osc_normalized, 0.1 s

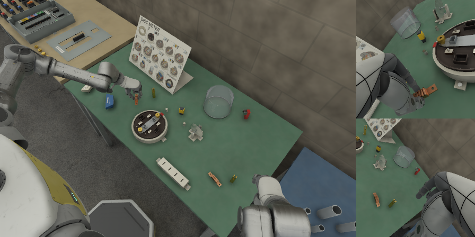R 525 -438 312, 0 0 -100, 87 50 0, 54, tips 11 2 134, 16 99 135, 7 47 80, -11 43 71. L 625 316 69, 1 1 -100, -76 64 -1, 4, tips 16 -35 134, 17 -63 135, 7 -48 68, -11 -47 60. Base. Camera 230 -372 1044, 39 36 -84, 68 -73 1

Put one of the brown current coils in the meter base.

[0.000, 0.000, 0.000, 0.000, 0.000, 0.000, -0.05, 0.000, 0.000, 0.000, 0.000, 0.000, 0.000, 0.000, 0.000, 0.000, 0.000, 0.000, 0.000, -0.047, -0.116, 0.028, 0.003, -0.005, -0.194, 1.00, 0.000, 0.000, 0.000, 0.000, 0.000, 0.000, 0.000, 0.000, 0.000, 0.000, 0.000, 0.000, 0.000, 0.000, 0.000]
